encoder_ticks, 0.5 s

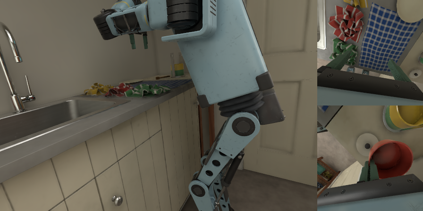R joints -45 65 81 125 90 -109 -50, 232 -539 1039, -1 1 -100, 87 -49 -1, 3. L joints 111 -1 -65 83 89 -115 85, 429 -56 1149, 0 0 -100, 0 -100 0, 110. Torso joints 464. Base. Camera -163 771 1064, 51 -82 -26, -86 -50 -12
1541,2785,2972,3472,3077,807,1481,3,3311,2034,1311,2998,3062,735,3015,110,464,0,0,2048

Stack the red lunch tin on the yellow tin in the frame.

1565,2899,2966,3490,3140,803,1463,0,3311,2034,1311,2998,3062,735,3014,110,464,0,0,2048
